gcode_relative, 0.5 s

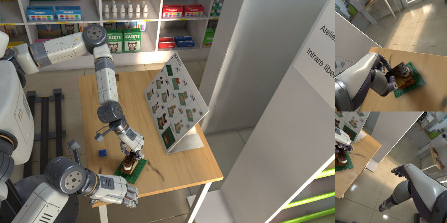R 390 -345 267, 0 0 -100, 100 0 0, 96, tips 15 -12 123, 21 106 124, 4 106 125, -13 107 122, -28 104 102. L 492 -99 92, 0 0 -100, -78 62 0, 8, tips 17 -30 107, 18 -62 108, 7 -45 63, -10 -43 56, -22 -42 51. Base. Camera 364 -708 1035, 26 64 -72, 96 -25 12

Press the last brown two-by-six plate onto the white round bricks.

T2 G91 G1 X0.7 Y2.0 Z-5.6 A-0.3 B-0.4 C0.0 S0.0
